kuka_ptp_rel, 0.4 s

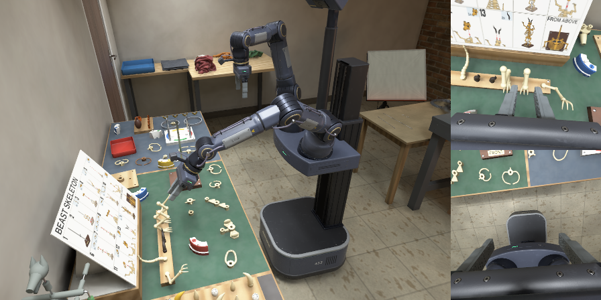R joints -48 21 -7 80 -13 93 42, 377 -16 377, 0 0 -100, 0 -100 0, 110. L joints 19 51 13 58 -34 30 3, 748 365 148, 64 2 -77, 4 -100 0, 27. Torso joints 487. Base. Camera 704 1265 849, -16 -85 -51, -98 21 -5

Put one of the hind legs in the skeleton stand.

L: PTP_REL {A1 0.18, A2 1.00, A3 0.27, A4 -1.03, A5 0.08, A6 -0.42, A7 -0.56}
